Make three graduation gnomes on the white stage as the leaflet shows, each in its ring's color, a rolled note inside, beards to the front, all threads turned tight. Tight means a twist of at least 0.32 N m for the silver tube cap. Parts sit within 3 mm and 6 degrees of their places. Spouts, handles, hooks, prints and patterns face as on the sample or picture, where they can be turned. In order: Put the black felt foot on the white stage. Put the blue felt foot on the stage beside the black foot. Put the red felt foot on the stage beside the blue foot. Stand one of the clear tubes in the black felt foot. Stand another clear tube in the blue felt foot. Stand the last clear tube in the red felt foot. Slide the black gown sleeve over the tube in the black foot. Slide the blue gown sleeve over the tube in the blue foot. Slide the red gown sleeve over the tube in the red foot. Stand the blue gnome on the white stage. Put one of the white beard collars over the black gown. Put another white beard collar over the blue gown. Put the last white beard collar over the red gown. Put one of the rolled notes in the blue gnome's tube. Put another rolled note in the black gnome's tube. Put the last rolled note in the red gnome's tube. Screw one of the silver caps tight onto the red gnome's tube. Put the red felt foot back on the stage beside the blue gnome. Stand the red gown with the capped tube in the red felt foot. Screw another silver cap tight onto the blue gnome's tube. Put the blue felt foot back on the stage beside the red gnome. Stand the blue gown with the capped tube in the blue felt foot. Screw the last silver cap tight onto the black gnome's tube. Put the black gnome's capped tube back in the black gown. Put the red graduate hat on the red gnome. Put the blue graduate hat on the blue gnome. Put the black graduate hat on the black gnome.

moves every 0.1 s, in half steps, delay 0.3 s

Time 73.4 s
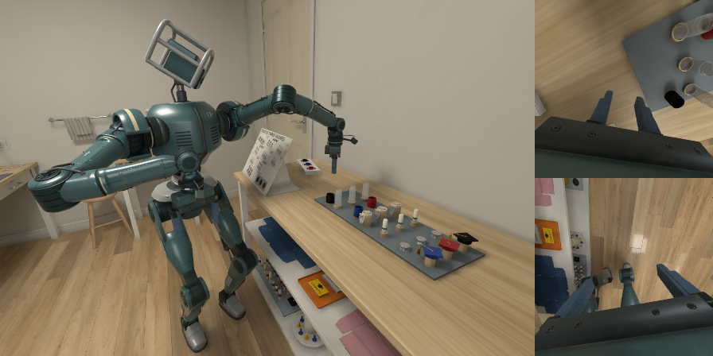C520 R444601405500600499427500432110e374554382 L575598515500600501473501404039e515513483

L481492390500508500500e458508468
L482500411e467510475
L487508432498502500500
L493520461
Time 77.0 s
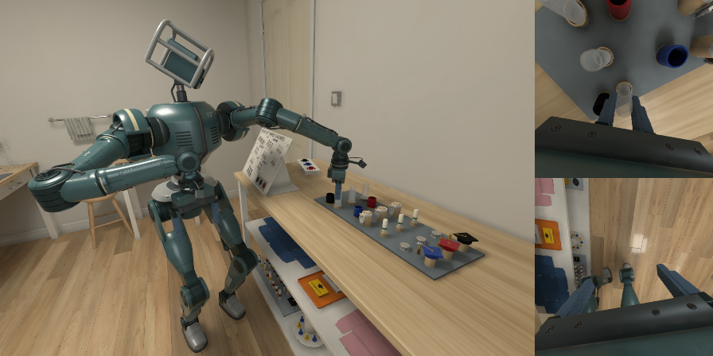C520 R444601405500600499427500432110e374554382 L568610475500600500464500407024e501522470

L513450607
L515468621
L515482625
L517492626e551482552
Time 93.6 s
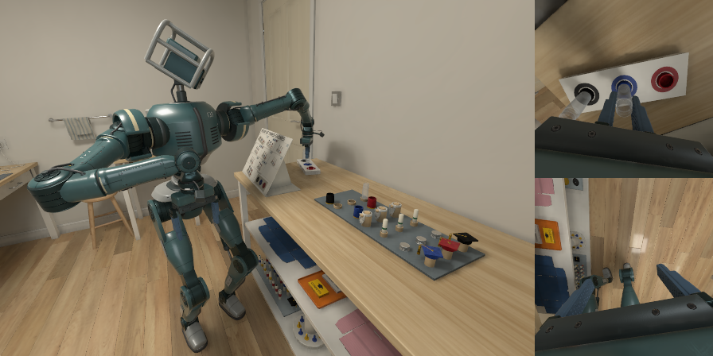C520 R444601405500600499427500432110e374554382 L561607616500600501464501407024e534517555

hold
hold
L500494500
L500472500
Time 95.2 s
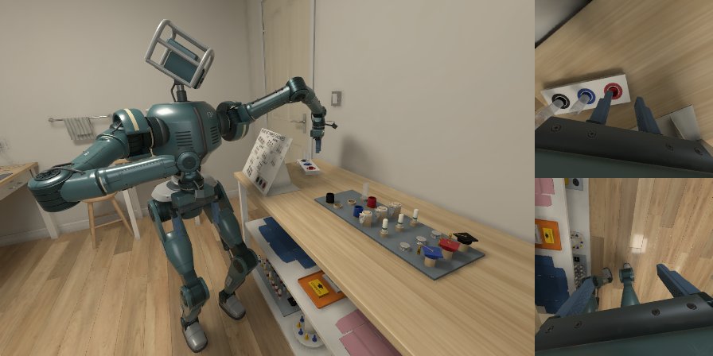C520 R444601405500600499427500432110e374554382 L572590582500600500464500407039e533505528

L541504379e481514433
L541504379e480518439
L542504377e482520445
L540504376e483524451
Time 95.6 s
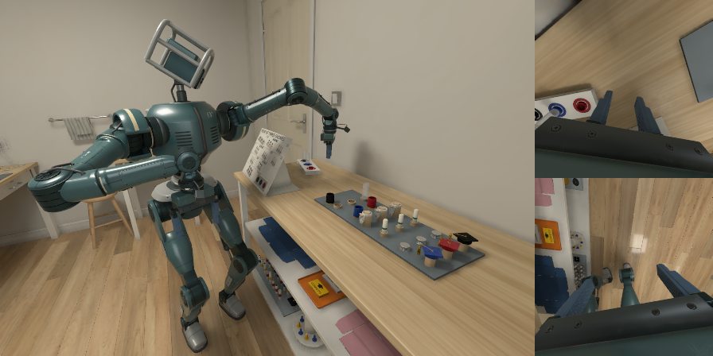C520 R444601405500600499427500432110e374554382 L580591555500600500464500407039e530507511

L541502379e486526460
L541504379e491534466
L542504377e495536475
L539506378e500540484
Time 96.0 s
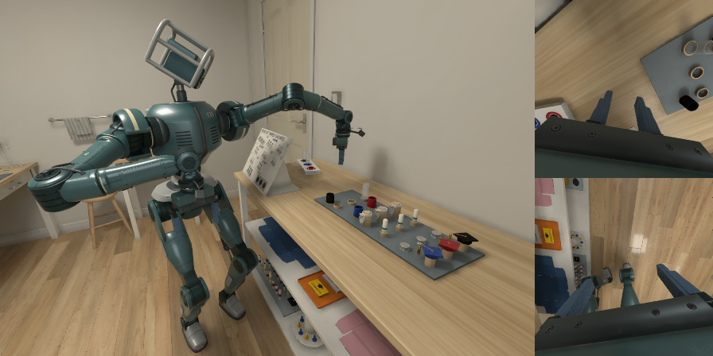C520 R444601405500600499427500432110e374554382 L589592529500600500464500407039e526512499

L539506384e508542497
L532512402e513544506
L527518425e516544514
L516526458e514536514
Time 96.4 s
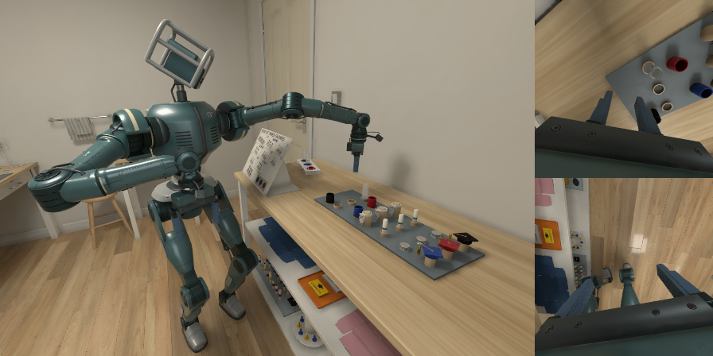C520 R444601405500600499427500432110e374554382 L597593502500600500464500407039e525520493

L508528483
L503518496
hold
L500500500
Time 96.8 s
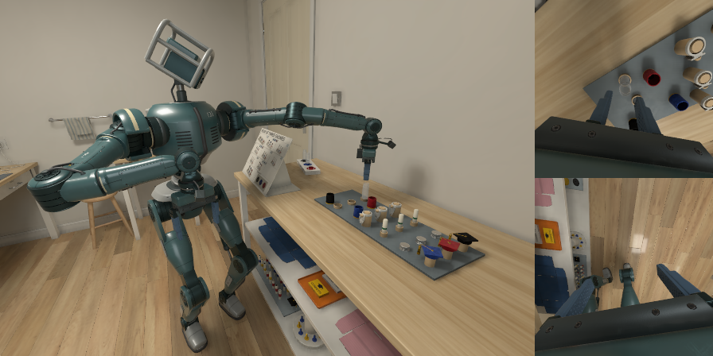C520 R444601405500600499427500432110e374554382 L601598488500600500464500407039e528529495

hold
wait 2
L500526500
L500550500
L500558500
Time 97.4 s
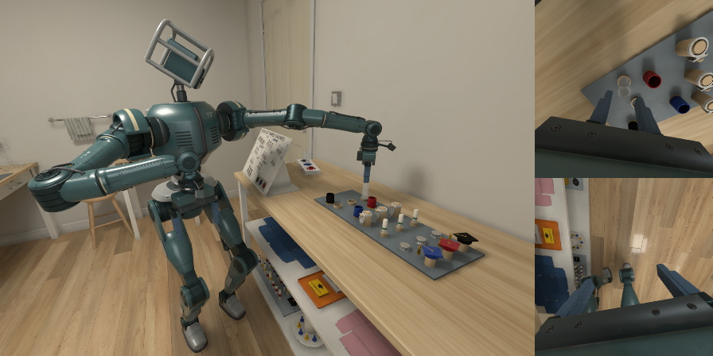C520 R444601405500600499427500432110e374554382 L601599488500600500464500407039e528530495

L500548500
L500528500
L500510500
hold
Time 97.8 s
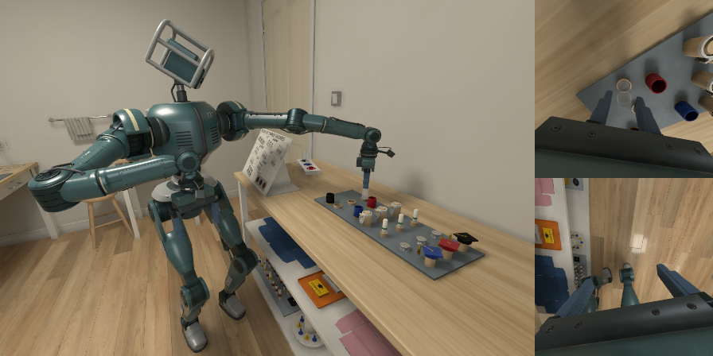C520 R444601405500600499427500432110e374554382 L601607488500600500464500407039e529536496

L500500500500500500480
hold
hold
hold
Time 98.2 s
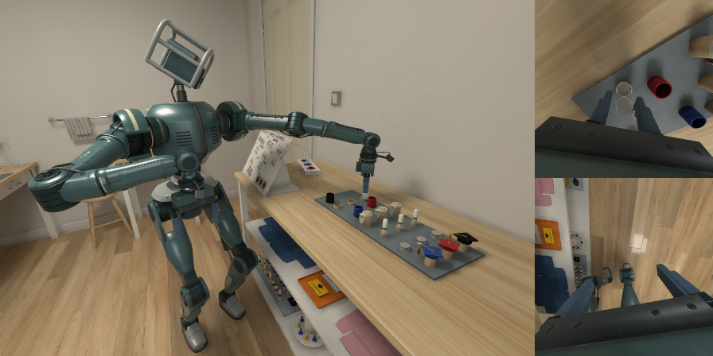C520 R444601405500600499427500432110e374554382 L601611488500600500464500407039e529538497

hold
hold
L500500500500500500493
L500500500500500500504
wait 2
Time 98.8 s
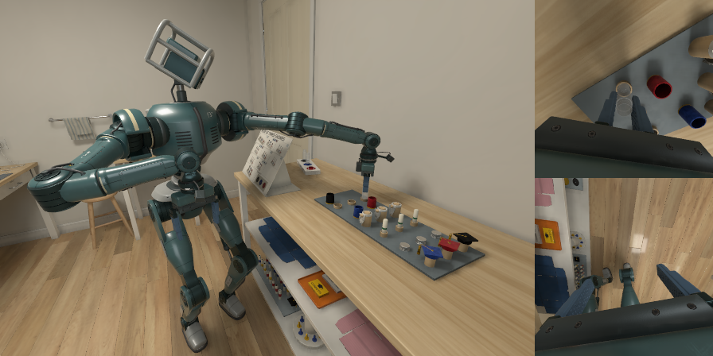C520 R444601405500600499427500432110e374554382 L601611488500600500464500407024e529538497

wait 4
L500478502
L497456510
L487446537e483442479
L474452567e479430479
L462466594e482434485
L458480611e488444498
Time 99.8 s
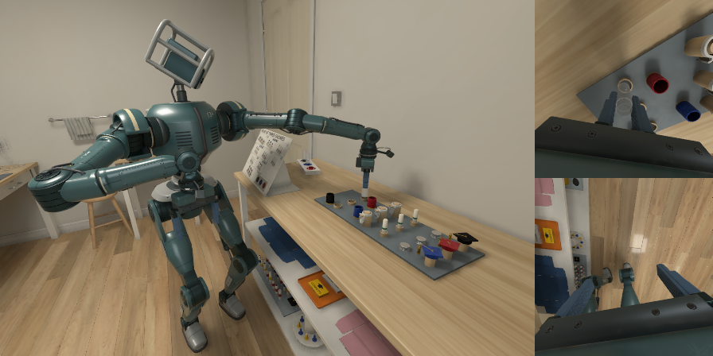C520 R444601405500600499427500432110e374554382 L601605490500600500464500407024e529535495

L455488619e495452509
L455492621e499460518
L455494621e503464525
L452496623500500498500e509464536
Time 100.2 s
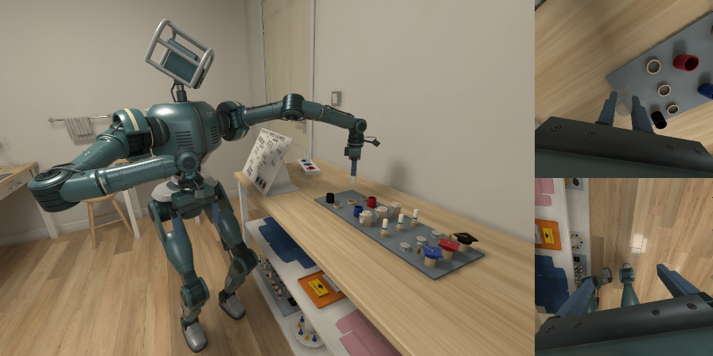C520 R444601405500600499427500432110e374554382 L593598510500600499464500407024e525521493

L453496621499500494500e510462542
L453494621499500492500e513462552
L451494620497500492500
L450496622495500489500
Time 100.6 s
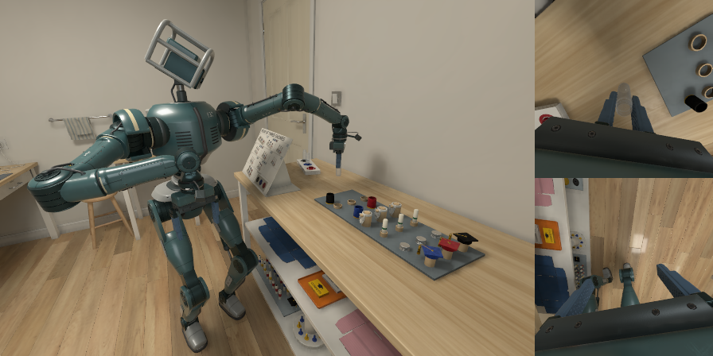C520 R444601405500600499427500432110e374554382 L584597536502600499464500407024e526512498

L450496622495500489500
L451496620498500488500e509470592
L451496618498500488500e504472600
L454498613495500489500
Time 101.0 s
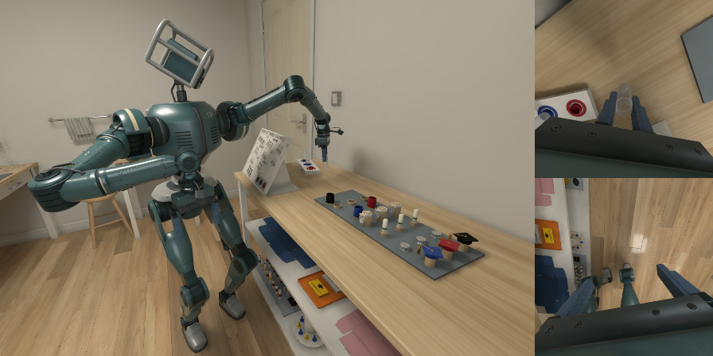C520 R444601405500600499427500432110e374554382 L573596563509599496464500407024e529504511

L460506595497500490500
L472514573497500492500
L482522544499500494500
L493528519499500496500
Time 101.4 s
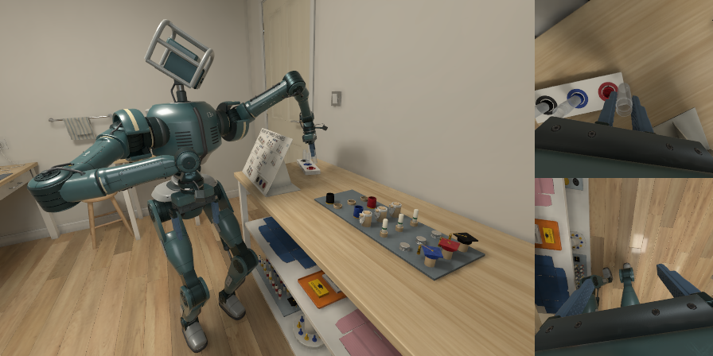C520 R444601405500600499427500432110e374554382 L563595587518598493464500407024e530499532

L497520504
hold
hold
hold
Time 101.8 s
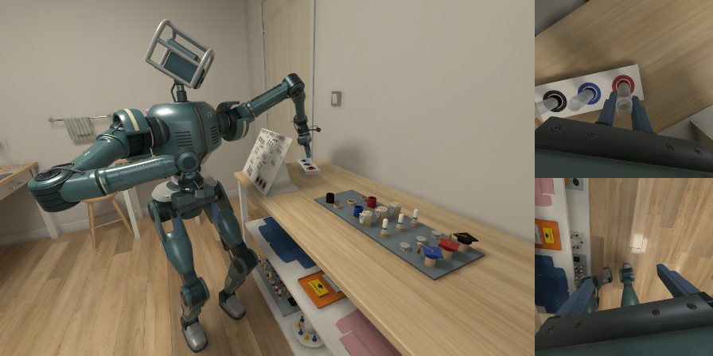C520 R444601405500600499427500432110e374554382 L560600595522597491464500407024e531501543

hold
L502506498
L505512497
L503514496
L500512500
L500510500
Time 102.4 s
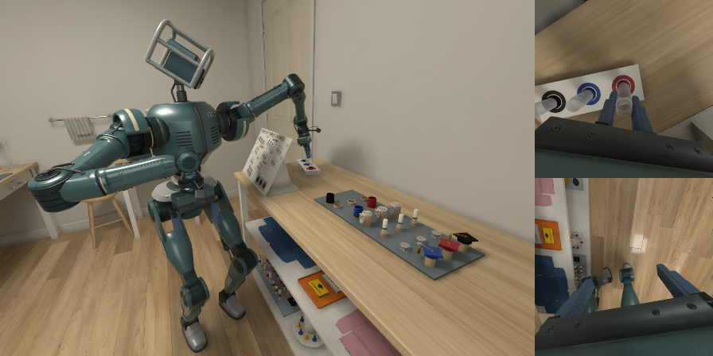C520 R444601405500600499427500432110e374554382 L560601595522597491464500407024e531502544

L500508500
L496506501
L493502503
L498502502505500509500
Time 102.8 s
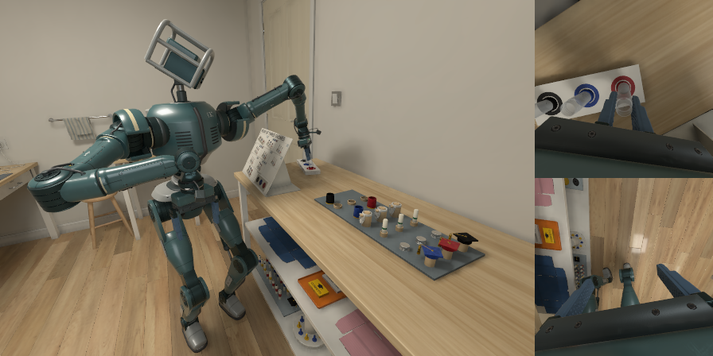C520 R444601405500600499427500432110e374554382 L560604595522597492464500407024e531503545

L504504499507500521500
L511506495510500528500
L511508495510500528500
L508510497508500517500
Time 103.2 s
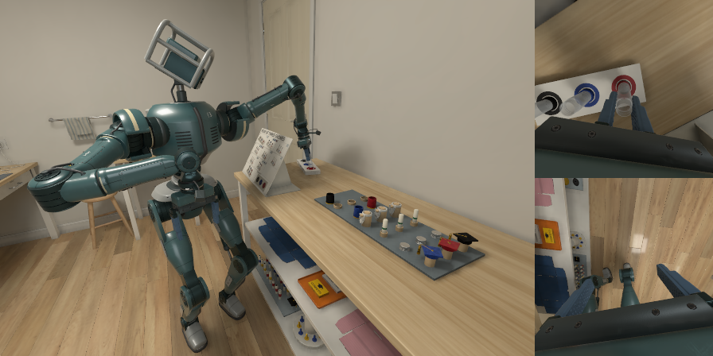C520 R444601405500600499427500432110e374554382 L560604595521598493464500407025e532503544

L504508499
L502506498500500502500
hold
hold
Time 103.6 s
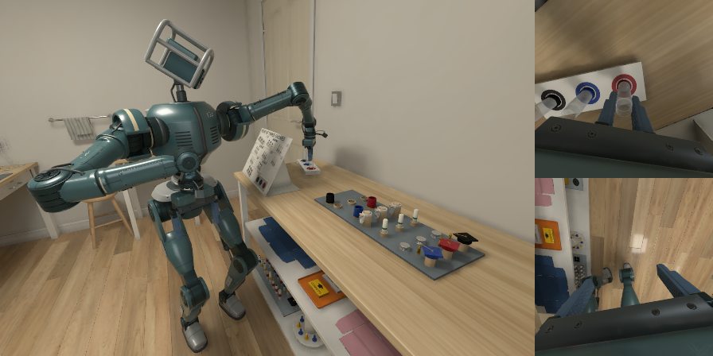C520 R444601405500600499427500432110e374554382 L562605594503600499464500407025e535511537

L502508498500500502500
L502510498501500504500
L502510498
hold
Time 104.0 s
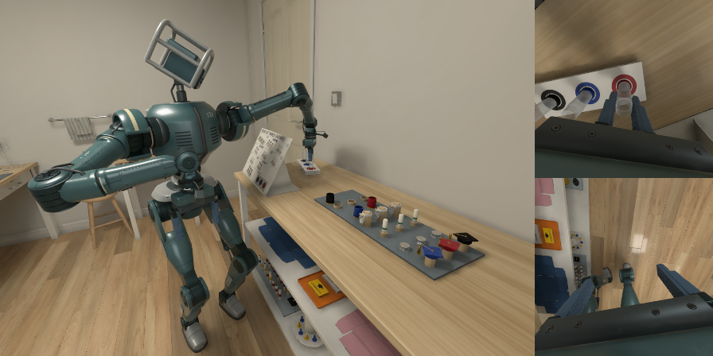C520 R444601405500600499427500432110e374554382 L562605594502600500464500407024e535511537

hold
L498498500497500493500e494482513
L496490501492500485500
L496488501489500476500
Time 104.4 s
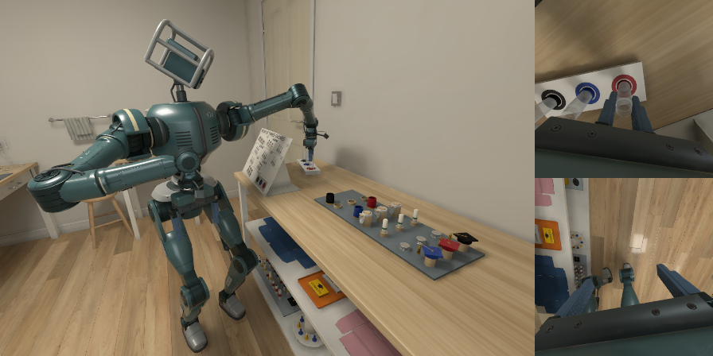C520 R444601405500600499427500432110e374554382 L562605594500600501464501407024e536512536

L494490501490500472500
L494498501493500477500
L496506501496500485500
L498508502497500493500
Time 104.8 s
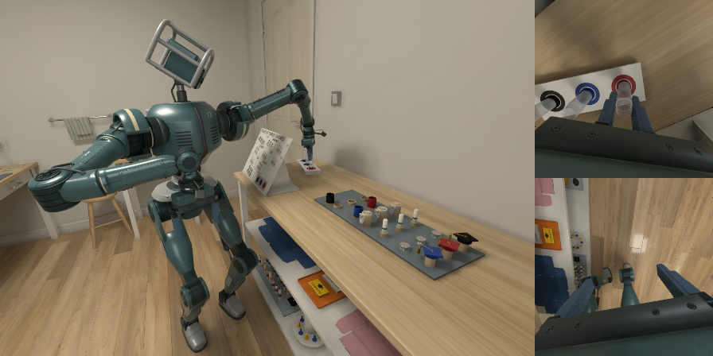C520 R444601405500600499427500432110e374554382 L561604594510599496464500407024e533506540

L500506500
L498506500
L494506501
L498506502503500508500
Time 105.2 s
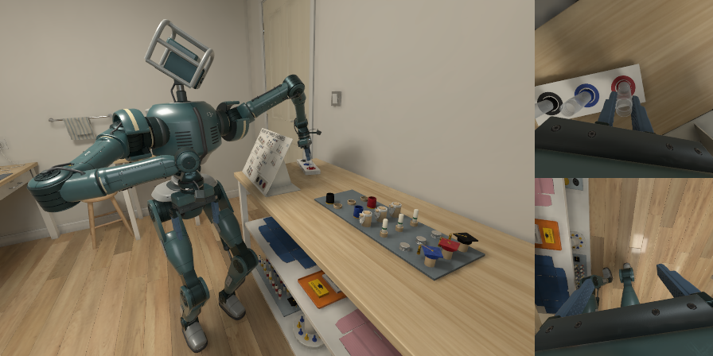C520 R444601405500600499427500432110e374554382 L560604595522597492464500407024e531502545

L504504501507500519500
L510504497510500528500
L513506496512500528500
L508508497507500519500
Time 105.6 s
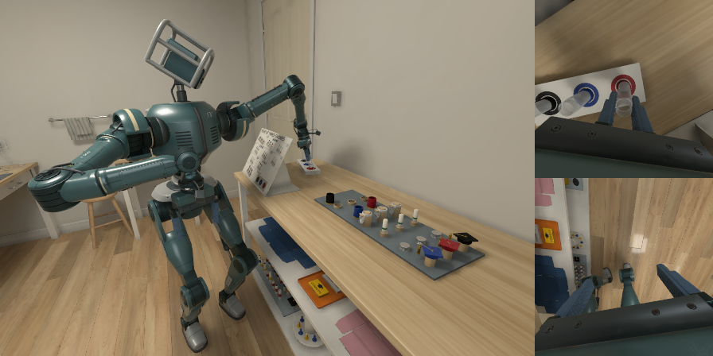C520 R444601405500600499427500432110e374554382 L560605595520598492464500407025e531503545

hold
hold
hold
L504508501502500502500
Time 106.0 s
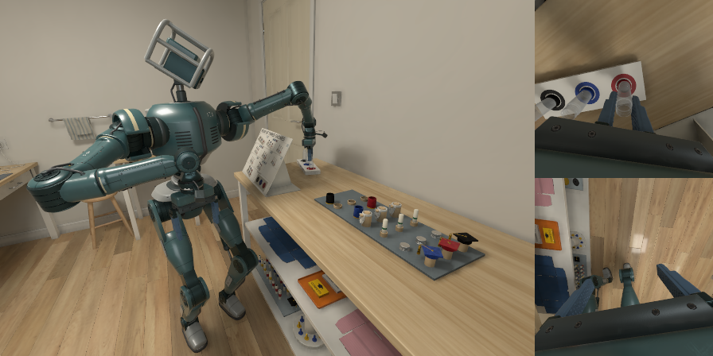C520 R444601405500600499427500432110e374554382 L562605594503600499464500407024e535510538

L504510499503500505500
L504510499
hold
hold
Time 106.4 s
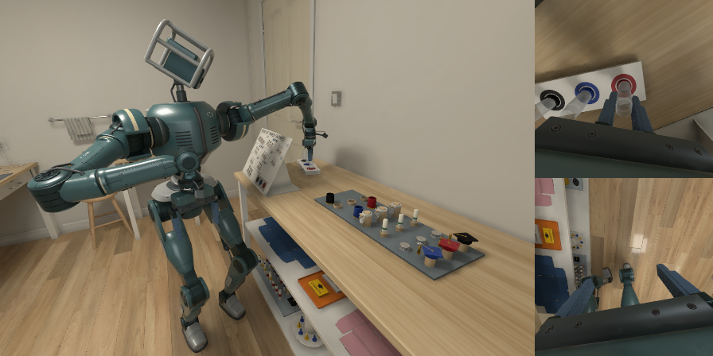C520 R444601405500600499427500432110e374554382 L562605594502600499464500407024e535510538

L500498502497500493500
L498490502494500485500
L496486501491500477500e481456532
L494488501490500474500e478454541
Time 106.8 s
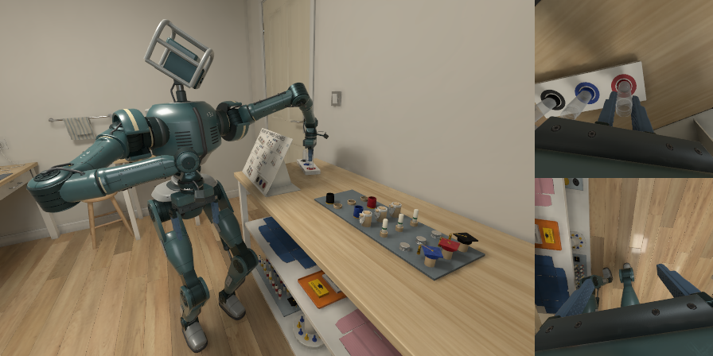C520 R444601405500600499427500432110e374554382 L562605594500600500464500407024e535511537

L494498501491498479500
L494506499494498485500
L498506500
L498506500
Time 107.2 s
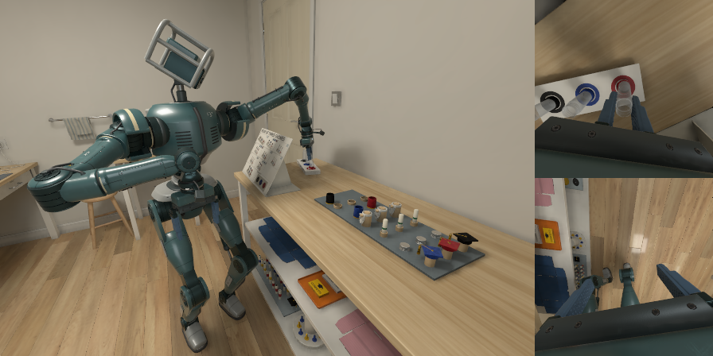C520 R444601405500600499427500432110e374554382 L561603595515599494464500407024e532503542

L496506501
L493504503
L498504502505500509500
L504506499507500519500
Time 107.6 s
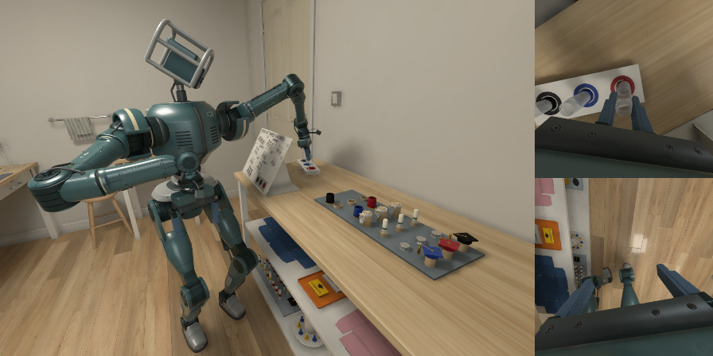C520 R444601405500600499427500432110e374554382 L560604595522597492465500406024e531501546

L511508495510500528500
L513510496510500528500
L508510497507500519500
hold
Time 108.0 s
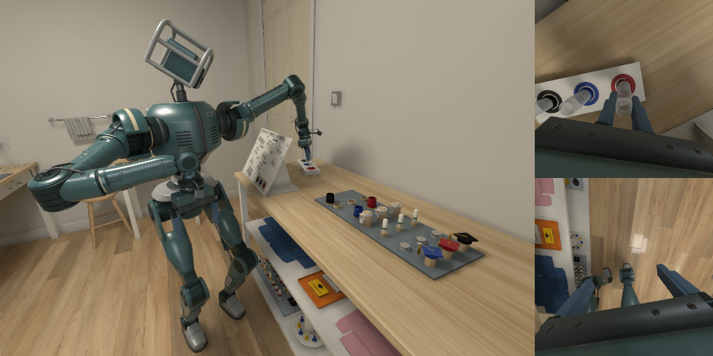C520 R444601405500600499427500432110e374554382 L560604595516599494464500407025e532503543

L502510498
hold
L502508498
L502502498499500496500
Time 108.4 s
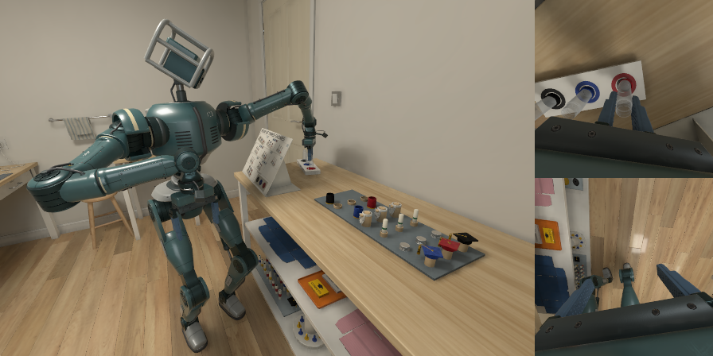C520 R444601405500600499427500432110e374554382 L561604594503600499464500407024e535509538

L502494500495500489500
L500490500493500481500
L496492501490500474500
L493498503491500477500
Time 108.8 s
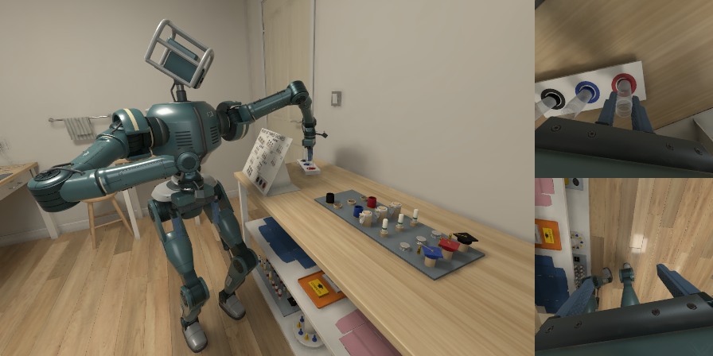C520 R444601405500600499427500432110e374554382 L561605594504600499465500406024e535509538

L495504503494500485500
L499506504e491490521
L500506502e496498514
L496506501e499500506
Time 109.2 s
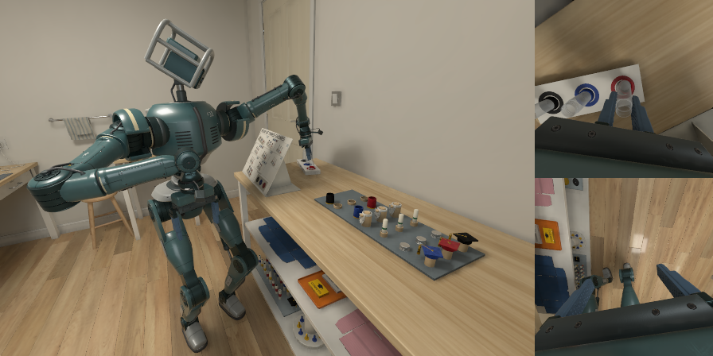C520 R444601405500600499427500432110e374554382 L561603595519598493465500407024e531502544

L493506503e502504500
L498504500505500509500e508512485
L504504499509500520500
L512506498510500528500
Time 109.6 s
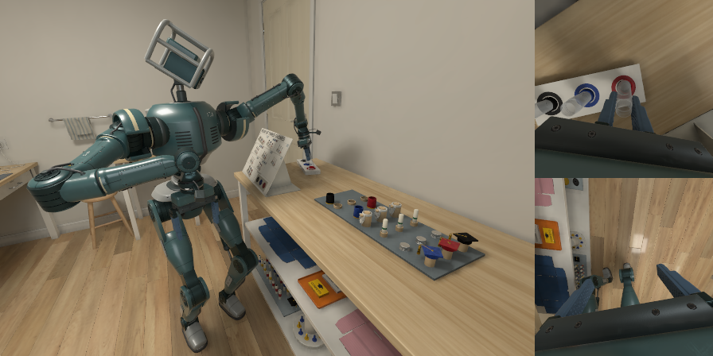C520 R444601405500600499427500432110e374554382 L560604595522597492464500407024e530501547

L512510498510500528500
L510512497508500517500
L504510499503500507500
hold
